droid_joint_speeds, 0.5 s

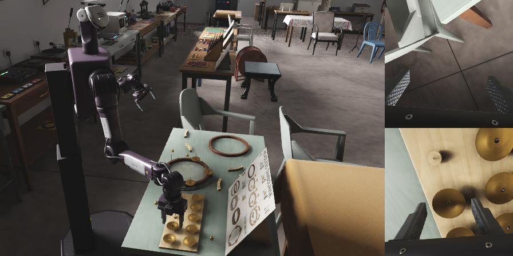R joints 3 8 61 89 12 -97 57, 253 -606 45, 0 0 -100, 76 -65 0, 63. L joints -21 -6 16 137 -2 -87 -79, 399 319 195, 46 13 -88, -78 -41 -47, 110. Torso joints 827. Base. Camera -60 -1523 973, 35 82 -45, 93 -37 3

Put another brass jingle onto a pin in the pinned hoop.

[0.01, 0.00, 0.00, -0.04, 0.00, 0.03, 0.00, 0.79, 0.00, 0.00, 0.00, 0.00, 0.00, 0.00, 0.00, 0.00, 0.000, 0.000, 0.000, 0.000]
